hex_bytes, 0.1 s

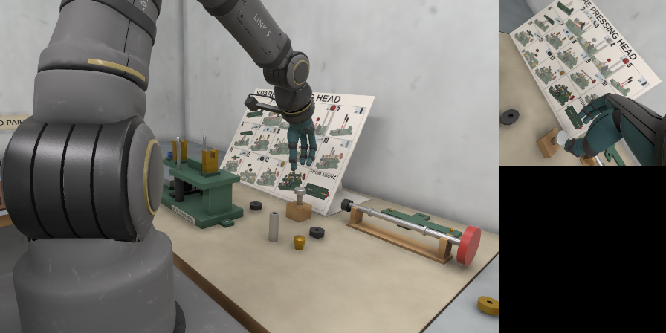R 112 171 696, 0 100 0, 56 0 83, 40, tips 13 13 105, 18 65 105, 3 66 106. Base. Camera 1117, 1 25 97, 100 -3 0

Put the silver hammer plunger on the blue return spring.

80080080080080080081A800800800800800800800800800800800800
